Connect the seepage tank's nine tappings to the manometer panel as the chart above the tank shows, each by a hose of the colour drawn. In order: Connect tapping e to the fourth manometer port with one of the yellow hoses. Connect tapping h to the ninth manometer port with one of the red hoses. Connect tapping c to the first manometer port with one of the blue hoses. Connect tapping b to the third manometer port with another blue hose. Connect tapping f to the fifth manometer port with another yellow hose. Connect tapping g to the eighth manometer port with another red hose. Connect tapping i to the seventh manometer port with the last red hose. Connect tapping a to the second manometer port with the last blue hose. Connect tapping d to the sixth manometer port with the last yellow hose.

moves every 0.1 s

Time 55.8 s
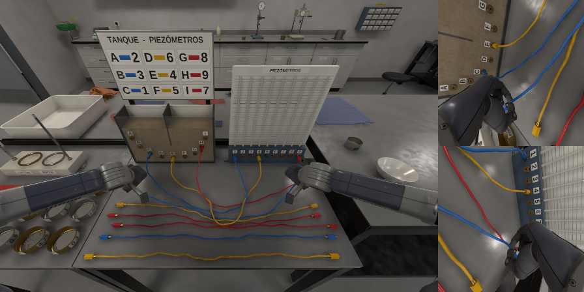C542 R580644354550586512451516586000t517538606i519553607m507544565r490541558l479540553e619563276 L413643350449586505459481411000t517462606i519448608m507456565r490460558l479459553e380561272 E500541

R462490518490476504500m500500502r500501502l500501501 L497481519489524496500m500500503r499499502l500501502
R462490517492474503500t500504498i500497499m500500503r500500503l500500502 L497481519492526497500m500501504r500500504
R462491517495473502500t500505497i500496498m500500503l500500502 L497481518495528498500m500500504l501501503
R461492517499472502500t500506497i500495498r500500502e486508519 L497482518498528499500
R461493516502472503500i501495497m500500502e489515514 L497483518501528499500r500500502
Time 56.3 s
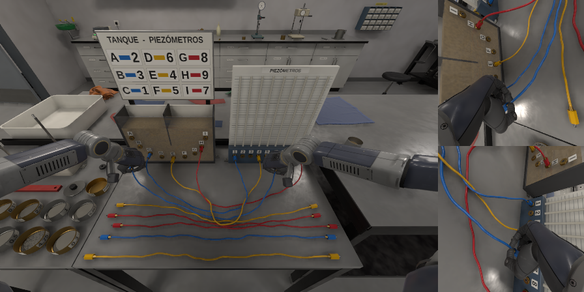C542 R558640365537590523416522549000t517538607i519553608m507544568r490541561l478540555e610558289 L412633362457589517421473445000t517462606i519448608m507456570r490459562l479460556e381557274 E500541

R462495516505473505500t501507496i501494497e492524511 L497484518504529497500
R464499516507475507500t501508496 L497486519506528496500
R470505517507478507500i501493496 L496489522507526495500
R478512515505483506500t501509495i502492496m500500499 L496497521506522494500
R489516511503491504500 L498507515504513496500
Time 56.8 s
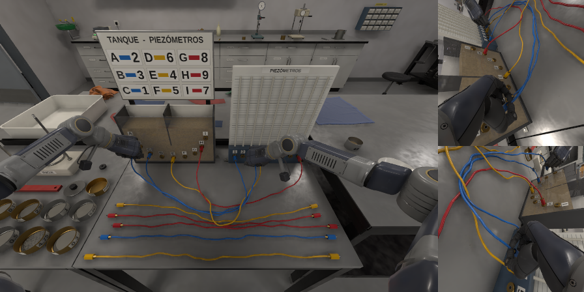C542 R539641375512589544401509510000t518538607i520553608m507544570r490541562l478540555e605575294 L411627375480588542402484488000t517462606i519448608m507456570r490459563l479460556e383571277 E500541

R498515507501496502500t501510494i501491495r500500499 L500511509503506498500l500500501
Rt500508495i499493496 L500506503
Rt499505497i497497498 Lr500500499
R501499498t499505498 Ll500500499
Rr500500501
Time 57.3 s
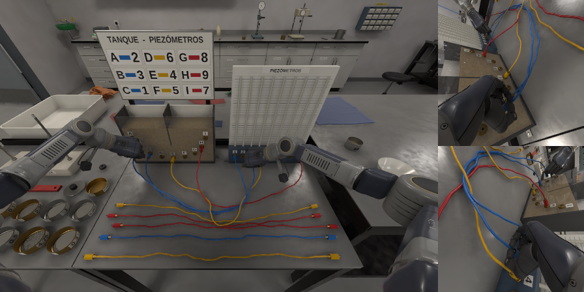C542 R538645377509589545400507507000t518538607i519553608m507544569r490541561l478540555e603580294 L411630377485588545401487492000t517462606i519448608m507456570r490459562l479460557e385575279 E500541

Lm500500499
Rt501506497i501495498
R500500500500500499500i501494497r500500499l501500499 L501499500
R499500502497501495500t501507496m500500499 L501498501499500500500
R499499503494501492500t501508496i501493496m500500498r500500498e484483518 L500498503498499500500
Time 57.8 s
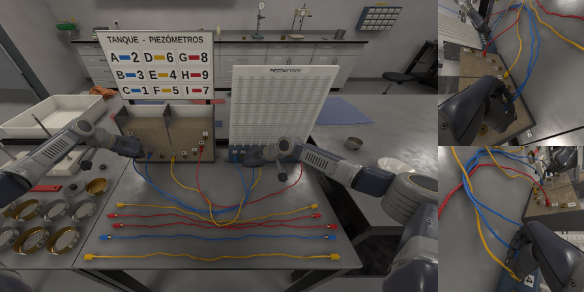C542 R538645378513589543401511507000t517538607i519553608m507544568r490541561l479540555e601578296 L411630378484588545401486492000t517462606i519448608m507456569r490459562l478460556e385574280 E500541

R498499504493501491500t501509495l500501499 L500499505497499500500
R499500505494502492500i502492495r499501498 L501500504
R500499505496501496500t501510494i502491495m500501498l500501499 L501499504
R501498504l500500499 L501499504
R501499504t501511494i500490494r500500498l500500499 L501499504
